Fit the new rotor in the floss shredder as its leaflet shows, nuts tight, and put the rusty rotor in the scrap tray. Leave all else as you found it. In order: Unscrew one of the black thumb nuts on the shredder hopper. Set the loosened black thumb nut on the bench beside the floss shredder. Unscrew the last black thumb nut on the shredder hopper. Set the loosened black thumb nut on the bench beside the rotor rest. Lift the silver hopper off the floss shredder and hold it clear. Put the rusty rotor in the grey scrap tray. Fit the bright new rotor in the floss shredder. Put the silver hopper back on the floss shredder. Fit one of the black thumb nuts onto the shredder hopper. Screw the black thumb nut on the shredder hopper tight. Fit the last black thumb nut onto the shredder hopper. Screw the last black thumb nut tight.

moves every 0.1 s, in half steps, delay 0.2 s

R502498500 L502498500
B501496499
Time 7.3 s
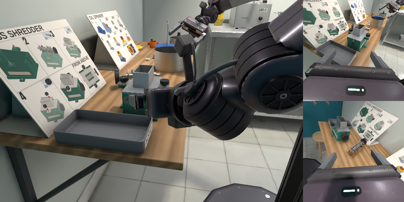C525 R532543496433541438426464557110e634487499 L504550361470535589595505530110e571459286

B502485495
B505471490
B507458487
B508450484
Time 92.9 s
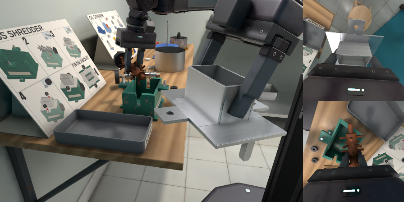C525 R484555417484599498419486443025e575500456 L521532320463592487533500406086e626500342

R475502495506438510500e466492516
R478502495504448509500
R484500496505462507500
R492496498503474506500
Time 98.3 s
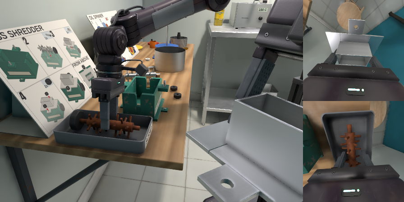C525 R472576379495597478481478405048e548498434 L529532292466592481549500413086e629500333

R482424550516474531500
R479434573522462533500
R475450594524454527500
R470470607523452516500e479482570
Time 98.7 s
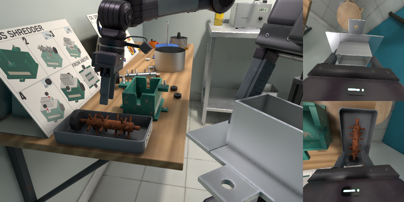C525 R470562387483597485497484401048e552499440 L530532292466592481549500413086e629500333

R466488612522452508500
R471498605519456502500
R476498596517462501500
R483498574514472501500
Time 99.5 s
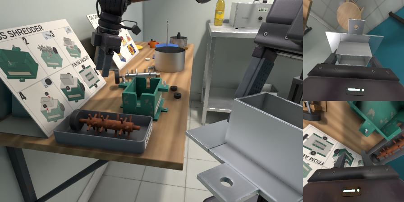C525 R460557425476597498551511415048e545490466 L529531293466592481549500413086e629500333

R503498500
hold
B499500497
R503498500 B497502487
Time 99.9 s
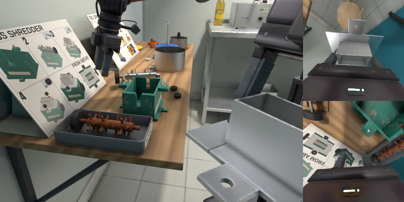C525 R459557425476597498551511415048e545490465 L529532293466592481549500413086e629500333

B493504470
B488506453
B485508442
B484509436
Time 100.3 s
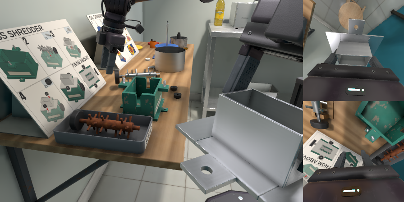C525 R465557437476597500544511411048e555490470 L524532299464592484542500409086e627500332

B484509435
B485508439
B487507449
B491505463
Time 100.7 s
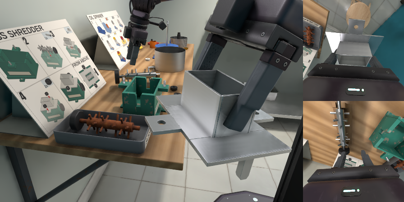C525 R486557463476597505525511404048e579490478 L517531317462592491524500403086e623500328

B495503480
hold
L501498498
hold
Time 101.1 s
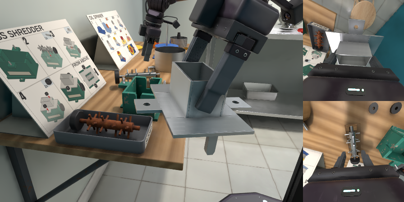C525 R494557471476597506518511402048e588490480 L514531323461592494517500401086e621500327

hold
hold
R500506500505500493496
R492522497511502487500
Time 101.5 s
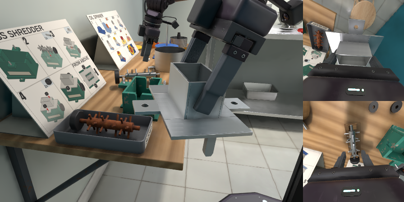C525 R493557471477597506519511402048e588490480 L514531323461592494517500401086e621500327

R484538497516504478500
R484550499520506473500
R487554502515504480500
R495556507
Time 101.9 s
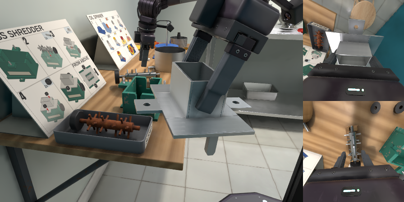C525 R490565471492598517518518403044e575489475 L514531323461592494517500401086e621500327

R500548511503500499500
R502536511
R502530507
R501524503
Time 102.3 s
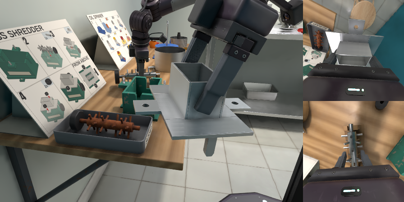C525 R489576473497598521518521404044e569487473 L514531323461592494517500401086e621500327

R500512500
hold
hold
hold
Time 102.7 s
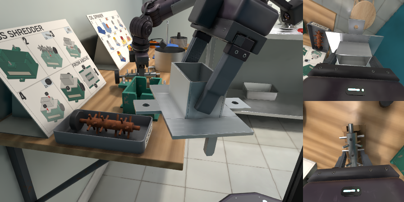C525 R489580473496598521519521404044e568487473 L514532323461592494517500401086e621500327

hold
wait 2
R503498499500500500470
hold
hold
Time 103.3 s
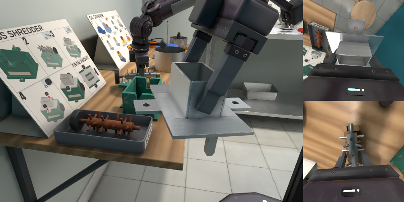C525 R489580473496598521519521404044e568487473 L514531323461592494517500401086e621500327

hold
hold
hold
hold
hold
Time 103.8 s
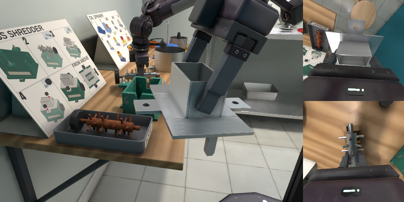C525 R489580473496598521519521404025e568487473 L514531323461592494517500401086e621500327

R503488499
R502472501
R500452500499500502500
R501436496
R502430488495508507500
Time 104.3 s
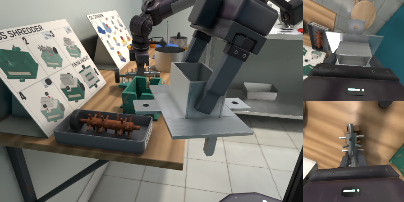C525 R489576473497598521519521404025e570487474 L514532323461592494517500401086e621500327

R502434475488524515500
R502440465481540523500
R501448456475550529500
R501456448475558529500
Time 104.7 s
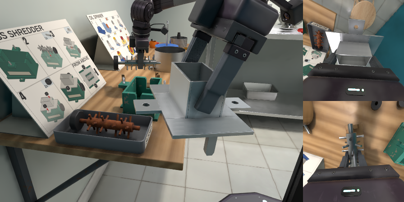C525 R489562470491598515505516401025e577492471 L514531323461592494517500401086e621500327

R503464442476560526500
R505474436481562517500
R509482437484566503500
R510490436487568494500
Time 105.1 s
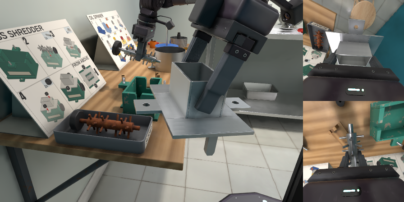C525 R489555460477597506466497406025e587496465 L514531323461592494517500401086e621500327

R511494432488568492500
R512496428487568494500
R512496428487568494500
R515496427487566494500
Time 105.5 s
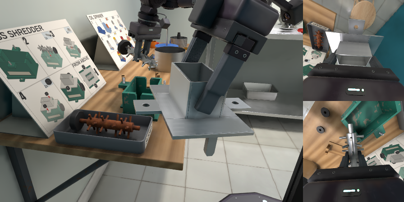C525 R491553444483598506419490442025e588499452 L514532323461592494517500401086e621500327

R515496427487568494500
R512498430487566494500
R509500437487560494500
R508514454492544493500
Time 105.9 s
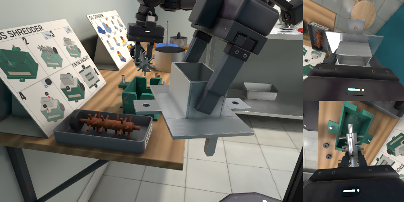C525 R493553428491600503401491491025e586499444 L514531323461592494517500401086e621500327

R507534475498522493500
R507544492502506494500
R504540499502500494500
R503526503501500496500
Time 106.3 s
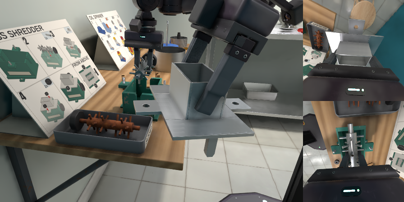C525 R494557419497600500402497518025e585499441 L514532322461592494517500401086e621500327

R504510501
hold
hold
hold
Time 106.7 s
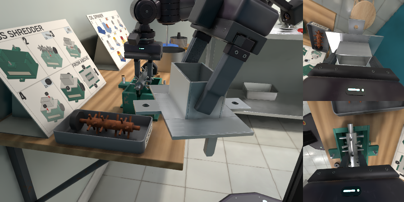C525 R494564419499600501402499519025e583498441 L514532323461592494517500401086e621500327

hold
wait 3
R501500503501500498500
R501506504499502497500
R501512504
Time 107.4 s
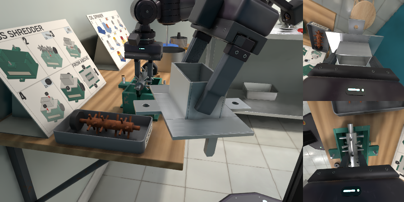C525 R495564419499600501402499519025e583499441 L514532323461592494517500401086e621500327

R501516503500500500500
R502522501
R502526501
R504532501e485496507
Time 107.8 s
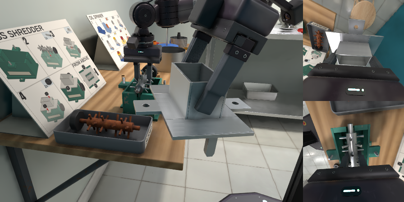C525 R494568420501600500402501519025e581498440 L514532323461592494517500401086e621500327

R502536501
R501532503
R502522501
R502508501
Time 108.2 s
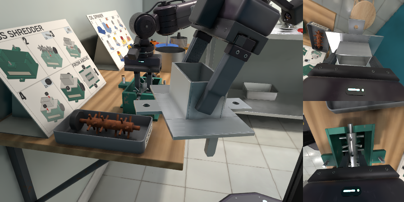C525 R494575420501600500402501519025e579498441 L514531322461592494517500401086e621500327

hold
hold
R501500503500500500517
hold
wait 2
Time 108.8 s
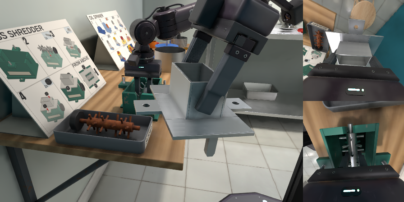C525 R494578420501600500402501519025e579497441 L514531323461592494517500401086e621500327

hold
hold
hold
R504498499
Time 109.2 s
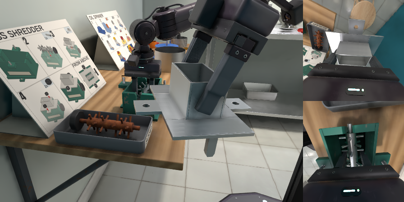C525 R494578420501600500402501519042e578497441 L514532322461592494517500401086e621500327

R504488499
R502470501
R502450501
R504434501
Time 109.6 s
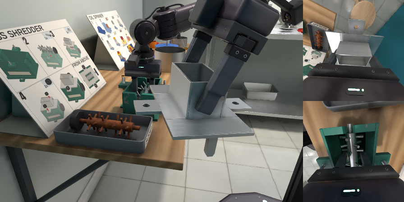C525 R494577420501600500402501519042e579497441 L514532323461592494517500401086e621500327

R504422501497500508500
R504414501495500521500
R506410502493500533500
R506408502492500542500
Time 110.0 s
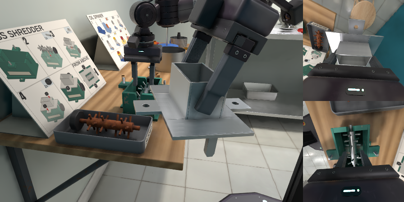C525 R494562420496600498402496519042e587499441 L514532322461592494517500401086e621500327

R506420502491500539500
R504442501492500529500
R500466500496500518500
R500486500
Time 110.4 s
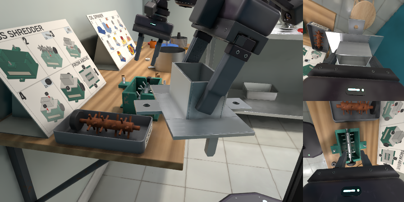C525 R495543420469595493407471521042e601501445 L514531323461592494517500401086e621500327

hold
hold
R504498499
L504496501 B501497497
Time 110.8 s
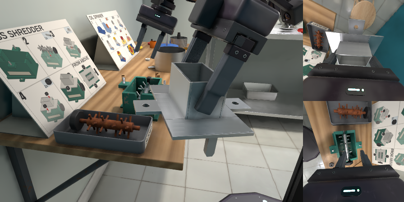C525 R495541420464593492408466521042e603501446 L514532323461592494517500401086e621500327

B502488489
B504476477
B505463466
B506453456
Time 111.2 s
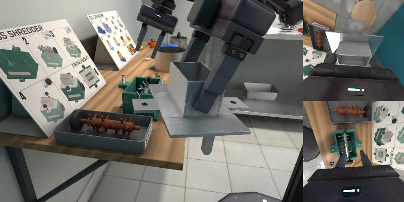C525 R495540424464593493409466523042e603501451 L512532327461592495515501401086e618500332

B507446450
B507442446
B507442446
B506445448
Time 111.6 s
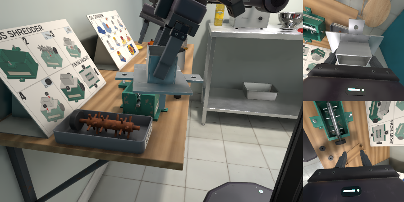C525 R497541465463593497413466535042e609501476 L500531366461592500501500400086e605500355

B505451453
B505458460
B504469470
B503481482
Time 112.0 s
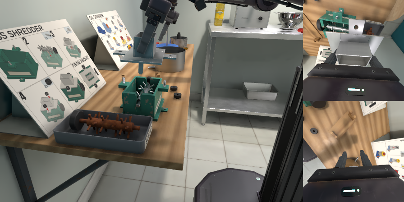C525 R505541502463593502418466547042e616501495 L495531404461592505487500401086e599500375

B501493493
hold
hold
hold
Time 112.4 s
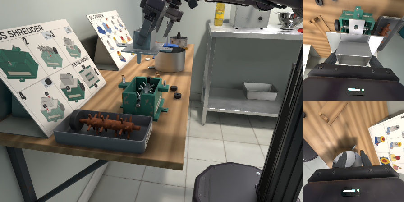C525 R511541519463593505422466552042e621501504 L494531421461592507481500402086e596500387

hold
hold
hold
hold
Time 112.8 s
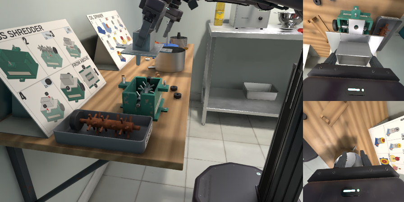C525 R511540517463593505421466552042e620501504 L494532419462592508481500402086e596500386

hold
L502500498
L502512498500500498500
L500530498500500496500
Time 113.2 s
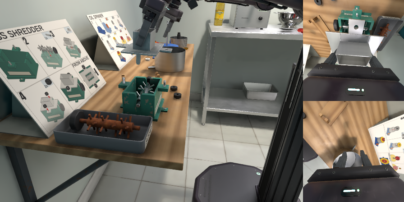C525 R511541518463593505421466552042e620501504 L494531420462592508481500402086e596500386

L500550498498500494500
L500560498498500494500
L500558496
L502550498
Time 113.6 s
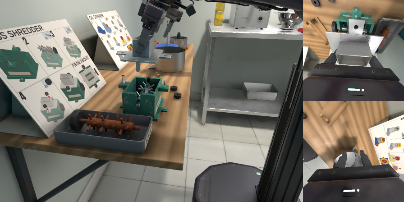C525 R511541518463593505421466552042e620501504 L493538420464593507481500402086e594499383

L504540500
L504530500
L502522500
L502520502
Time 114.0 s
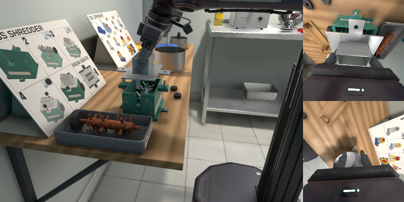C525 R511541517463593505421466552042e620501504 L493551419466594507481500402086e591498374

L502522502
L502522500
L504520498
L504518498
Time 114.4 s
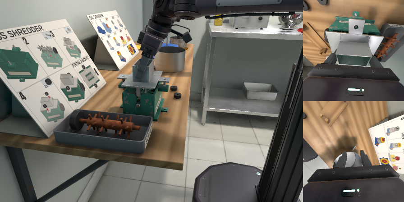C525 R511541518463593505421466552042e620501504 L493557419466594507481500402086e589497372

L504510498
hold
L502498500
hold
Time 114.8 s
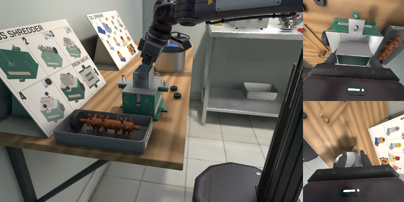C525 R511541518463593505421466552042e620501504 L493560419466594507481500402086e589497371

L502500500500500500516
hold
hold
hold
hold
